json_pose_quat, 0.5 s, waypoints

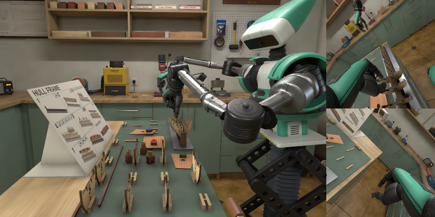R 547 -439 172, 0 0 -100, 96 28 0, 5, tips 15 33 124, 16 61 125, 6 43 74, -10 40 66, -22 39 60. L 460 17 122, 0 -4 -100, -23 97 -4, 4, tips 15 -33 124, 16 -61 126, 6 -43 73, -10 -41 64, -22 -39 59. Base. Camera 442 970 335, 8 -98 -19, -100 -8 1
{"right": {"position": [0.547, -0.439, 0.172], "rotation": [0.001, 0.599, 0.801, -0.001], "gripper": 0.005, "thumb": [0.015, 0.033, 0.124], "index": [0.016, 0.061, 0.125], "middle": [0.006, 0.043, 0.074], "ring": [-0.010, 0.040, 0.066], "little": [-0.022, 0.039, 0.060]}, "left": {"position": [0.460, 0.017, 0.122], "rotation": [0.003, 0.115, -0.993, 0.021], "gripper": 0.004, "thumb": [0.015, -0.033, 0.124], "index": [0.016, -0.061, 0.126], "middle": [0.006, -0.043, 0.073], "ring": [-0.010, -0.041, 0.064], "little": [-0.022, -0.039, 0.059]}, "base": [0.000, 0.000, 0.000]}

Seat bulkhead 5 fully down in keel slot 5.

{"right": {"position": [0.547, -0.438, 0.173], "thumb": [0.015, 0.032, 0.124], "index": [0.015, 0.061, 0.125], "middle": [0.006, 0.044, 0.074], "little": [-0.021, 0.039, 0.060]}, "left": {"position": [0.523, 0.193, 0.130], "rotation": [-0.002, 0.359, -0.933, 0.015], "gripper": 0.005, "thumb": [0.015, -0.034, 0.124], "index": [0.016, -0.060, 0.126], "middle": [0.006, -0.043, 0.074], "ring": [-0.010, -0.041, 0.066], "little": [-0.021, -0.039, 0.059]}}
